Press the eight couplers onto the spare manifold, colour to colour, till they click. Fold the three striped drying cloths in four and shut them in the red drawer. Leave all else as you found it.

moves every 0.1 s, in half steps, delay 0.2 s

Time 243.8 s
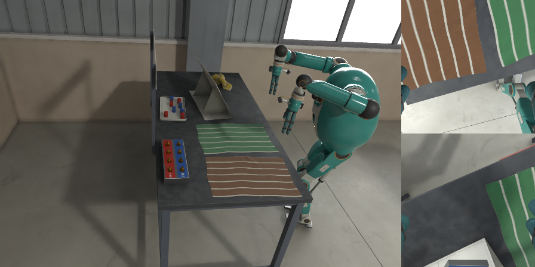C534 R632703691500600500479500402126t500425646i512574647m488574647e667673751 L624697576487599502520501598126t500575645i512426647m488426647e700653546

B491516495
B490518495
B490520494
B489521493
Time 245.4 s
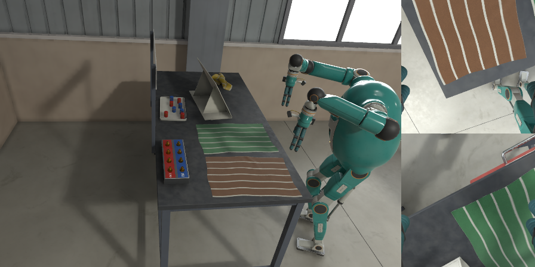C534 R646703654500600500470500405126t500425646i512574647m488574647e686673710 L628697540487599503529501596126t500575645i512426647m488426647e700653504

B480536488
B480537488
B479538488
B479538488
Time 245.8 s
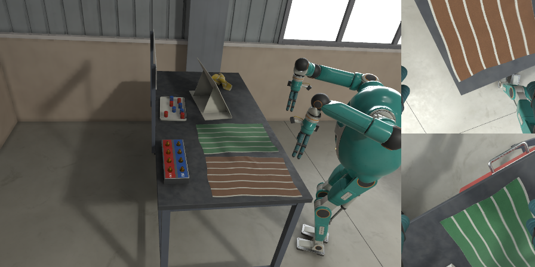C534 R650703640500600500466500406126t500425646i512574647m488574647e692673695 L628697527487599503533501595126t500575645i512426647m488426647e699653488

B479539488
B479540488
B478541487
B478541487
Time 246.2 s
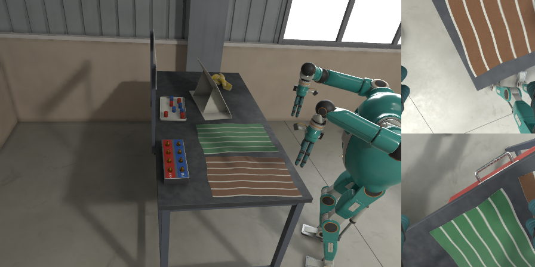C534 R654703625500600500463500407126t500425646i512574647m488574647e698673678 L628697513487599504536501593126t500575645i512426647m488426647e697653471

B478540487
B478541487
B478541487
B478542487
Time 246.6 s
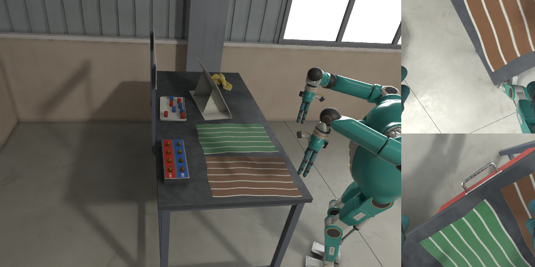C534 R658703609500600500459500409126t500425646i512574647m488574647e704673661 L627697498487599504540501592126t500575645i512426647m488426647e695653454

B478542487
B478541487
B478541487
B478541487
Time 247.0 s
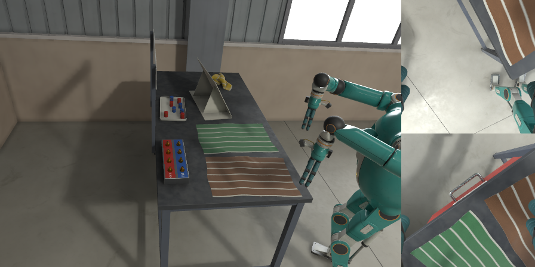C534 R661703592500600500456500410126t500425646i512574647m488574647e709673642 L625697483488599505543501590126t500575645i512426647m488426647e692653436

B478541487
B478540488
B478540488
B479539487
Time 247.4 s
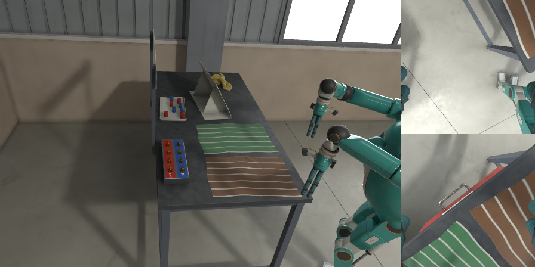C534 R663703576500600500452500412126t500425646i512574647m488574647e713673624 L624697468488599505547501588126t500575645i512426647m488426647e688653419

B479538487
B480538488
B480538489
B480536489
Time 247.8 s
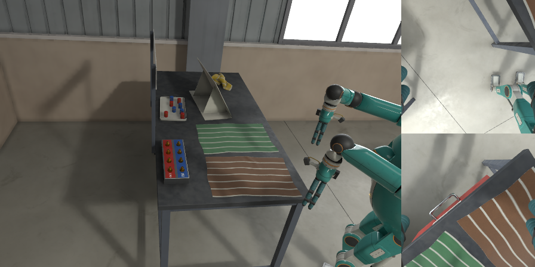C534 R665703561500600500449500414126t500425646i512574647m488574647e717673607 L621697454488599506550501587126t500575645i512426647m488426647e683653402

B481535489
B481535489
B482534489
B483532489
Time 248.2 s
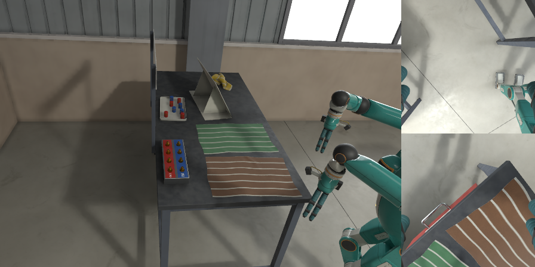C534 R666703547500600500446500416126t500425646i512574647m488574647e719673591 L619697441488599506553501585126t500575645i512426647m488426647e679653387

B483532490
B483531491
B484529491
B485527491
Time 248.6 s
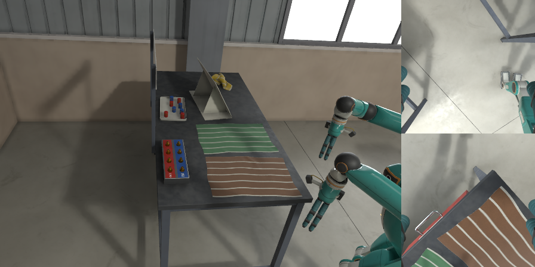C534 R666703534500600500443500418126t500425646i512574647m488574647e721673576 L616697430488599507556501583126t500575645i512426647m488426647e675653374

B486526492
B486525492
B487524492
B488522493
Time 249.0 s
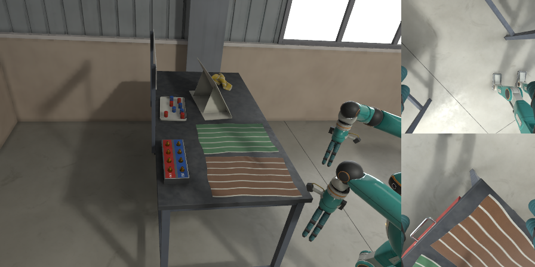C534 R666703523500600500441500419126t500425646i512574647m488574647e722673564 L613697421489599507558501582126t500575645i512426647m488426647e671653364

B489521494
B490519494
B490517494
B491516495
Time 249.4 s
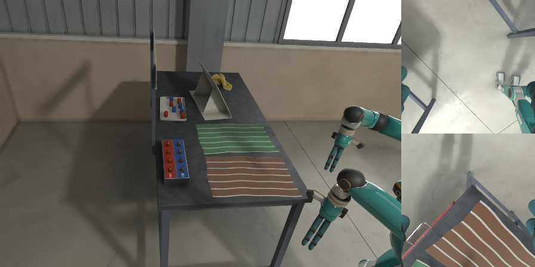C534 R666703515500600501440500420126t500425646i512574647m488574647e723673555 L611697413489599507559501581126t500575645i512426647m488426647e667653355

B492514496
B493513496
B494511496
B495509497
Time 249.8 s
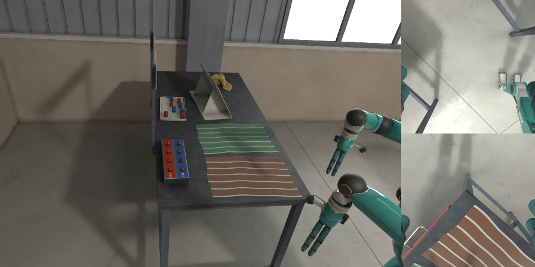C534 R666703509500600501439500421126t500425646i512574647m488574647e723673548 L610697408489599507560501580126t500575645i512426647m488426647e665653349

B496507498
B497506498
B498504499
B499502499
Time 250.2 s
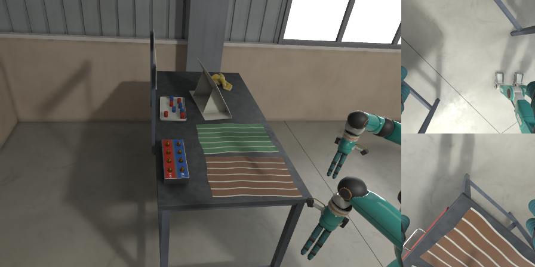C534 R666703506500600501438500422126t500425646i512574647m488574647e723673544 L609697406489599507561501579126t500575645i512426647m488426647e664653346

hold
hold
hold
hold
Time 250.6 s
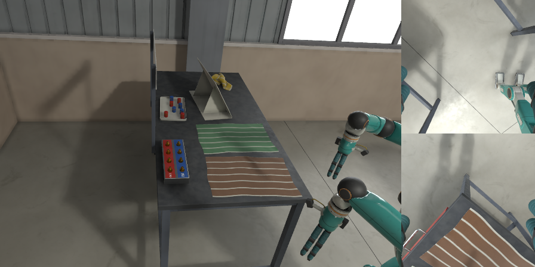C534 R666703505500600501438500422126t500425646i512574647m488574647e723673544 L608697405489599507561501579126t500575645i512426647m488426647e663653346

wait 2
B500502499
B501504497
B501506496
B501508496
B501510495
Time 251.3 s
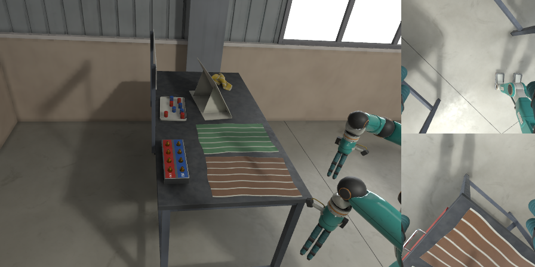C534 R666703505500600501437500422126t500425646i512574647m488574647e723673543 L608697406489599508562501579126t500575645i512426647m488426647e662653345

B501512493
B501514492
B502515492
B502516491
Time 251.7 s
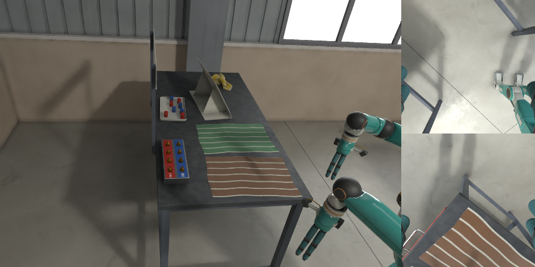C534 R664703503500600500436500423126t500425646i512574647m488574647e721673540 L604697405489599508563501578126t500575645i512426647m488426647e656653344

B502518489
B502520488
B503522488
B503524487
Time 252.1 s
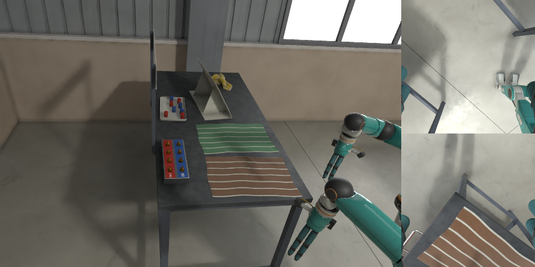C534 R660703501500600500434500425126t500425646i512574647m488574647e719673536 L597697404489599508565501576126t500575645i512426647m488426647e648653341

B503525486
B503526485
B504527484
B504529483
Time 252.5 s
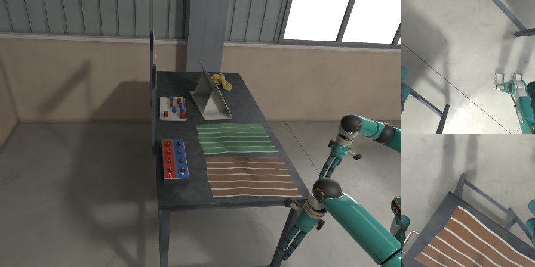C534 R655703497500600501431500428126t500425646i512574647m488574647e715673530 L588697403490599508568501573126t500575645i512426647m488426647e636653338

B504530483
B504532482
B504533481
B504534481
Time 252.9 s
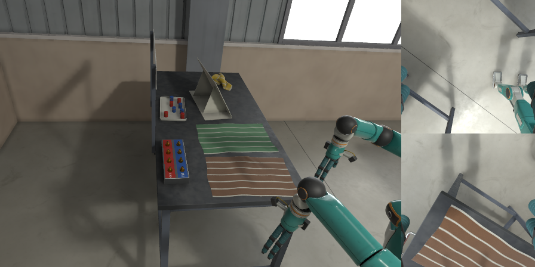C534 R648703494500600501427500431126t500425646i512574647m488574647e710673523 L577697403490599509572501569126t500575645i512426647m488426647e621653336

B504535480
B505536480
B505536479
B505537479
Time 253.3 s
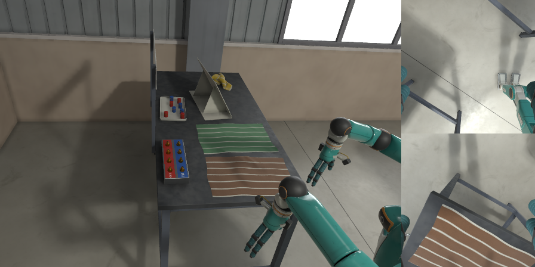C534 R641703490500600501423500436126t500425646i512574647m488574647e704673515 L564697403491599509576501565126t500575645i512426647m488426647e603653334

B505538478
B505539478
B505540478
B505540477
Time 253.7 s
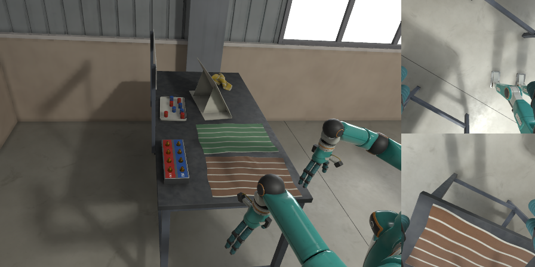C534 R632703486500600501419500441126t500425646i512574647m488574647e697673507 L550697405491599510580501560126t500575645i512426647m488426647e585653333

B505540477
B505540477
B506541477
B506541476
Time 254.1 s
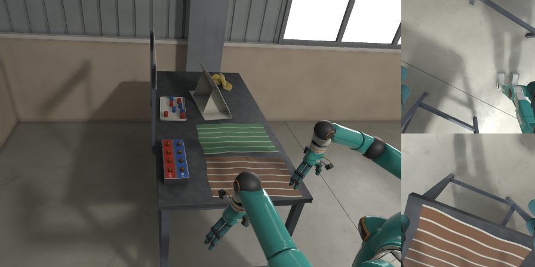C534 R623703482500600501415500447126t500425646i512574647m488574647e688673498 L535697407492599511584501554126t500575645i512426647m488426647e564653333

B505541476
B505541477
B505541477
B505541477
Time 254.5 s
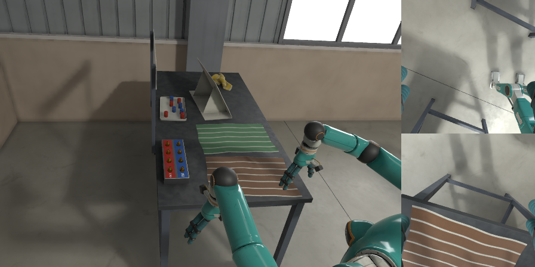C534 R613703479500600501412500453126t500425646i512574647m488574647e679673491 L520697411493599511588501548126t500575645i512426647m488426647e544653334

B505540477
B506539477
B506539477
B505539478
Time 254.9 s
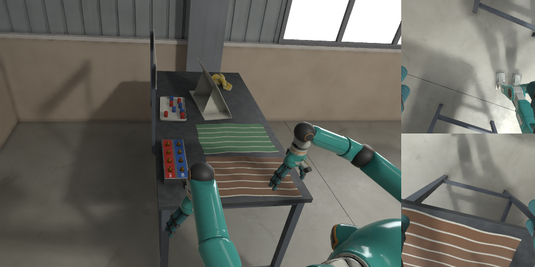C534 R602703477500600501409500459126t500425646i512574647m488574647e670673484 L505697415494599512591501542126t500575645i512426647m488426647e524653337

B505538479
B505538479
B505537479
B504536479
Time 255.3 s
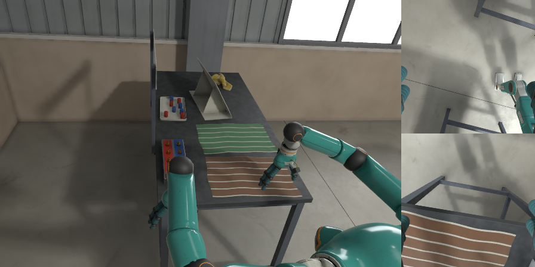C534 R593703476500600501406500465126t500425646i512574647m488574647e661673478 L492697420494599512593501536126t500575645i512426647m488426647e505653341

B504535480
B504534481
B504533482
B504531482
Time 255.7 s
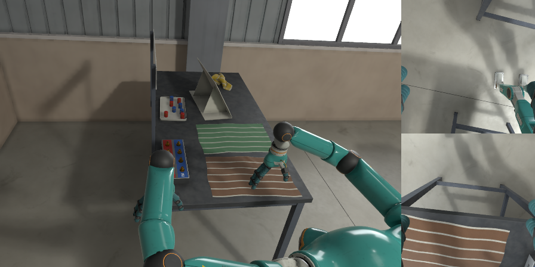C534 R584703475500600501404500471126t500425646i512574647m488574647e652673473 L479697426495599512595501530126t500575645i512426647m488426647e488653346

B504530482
B504529483
B504528484
B503527485
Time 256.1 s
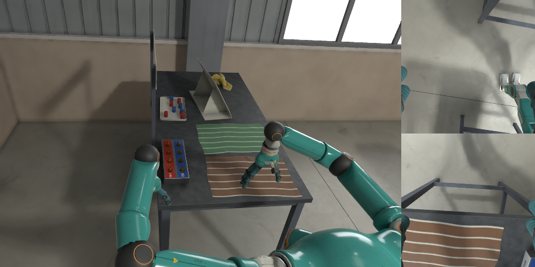C534 R576703475500600501403500477126t500425646i512574647m488574647e644673469 L469697431496599513597501525126t500575645i512426647m488426647e474653351

B503525486
B503523487
B503522488
B502521488
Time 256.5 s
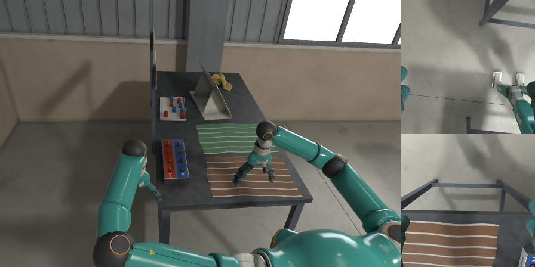C534 R569703475500600501402500481126t500425646i512574647m488574647e637673467 L460697436497599513598501520126t500575645i512426647m488426647e462653356

B502519489
B502517490
B502515492
B502513493
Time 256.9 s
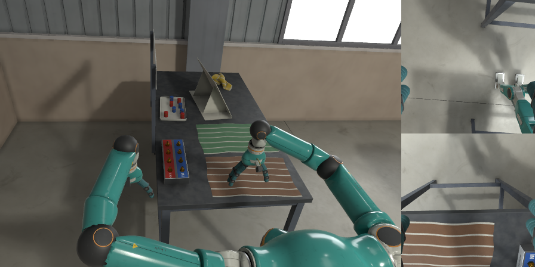C534 R564703475500600501401500484126t500425646i512574647m488574647e632673465 L454697440497599513599501517126t500575645i512426647m488426647e453653360

B501511493
B501510494
B501508495
B501506497
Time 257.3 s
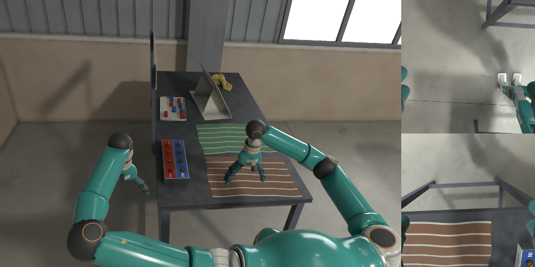C534 R561703476500600501401500487126t500425646i512574647m488574647e629673464 L450697443497599513599501515126t500575645i512426647m488426647e448653363

B500504498
B500503499
hold
B500501499
